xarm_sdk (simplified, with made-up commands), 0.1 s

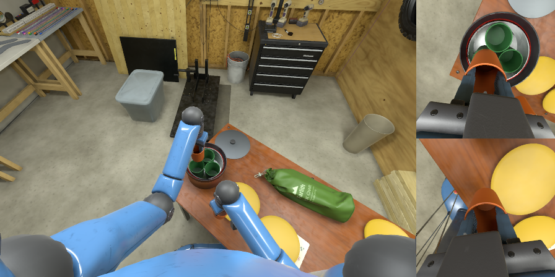R 306 -54 153, 5 2 -100, 53 -85 0, 37. L 547 51 241, 6 -1 -100, -36 -93 -1, 37. Base. Head 0 54. Camera 103 0 927, 59 0 -81, 0 -100 0
right.set_servo_cartesian([305.7, -54.3, 152.9, 179.7, -3.1, 31.9])
right.set_gripper_position(333)
left.set_servo_cartesian([546.7, 51.4, 240.9, -179.3, -3.6, -21.2])
left.set_gripper_position(334)
base.move(0.0, 0.0, 0.0)
head.move(0.0, 54.0)

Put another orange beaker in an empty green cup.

right.set_servo_cartesian([358.3, -56.7, 194.6, 179.5, -6.5, 30.4])
right.set_gripper_position(360)
left.set_servo_cartesian([581.4, 17.1, 236.6, -179.2, -1.3, -24.2])
left.set_gripper_position(362)
base.move(0.2, 0.0, 0.0)
